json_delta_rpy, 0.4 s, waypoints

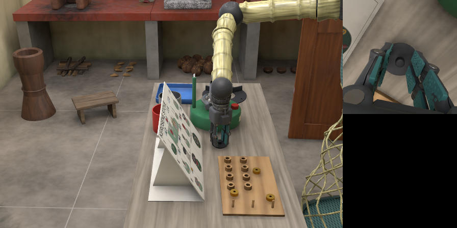R 701 -28 30, 0 0 -100, -99 -17 0, 36. Camera 1159 1412 943, -16 -87 -47, -98 19 -2

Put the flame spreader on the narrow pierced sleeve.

{"arm": {"position": {"x": -0.8, "y": 0.0, "z": -1.2}, "grip": 0.23}}
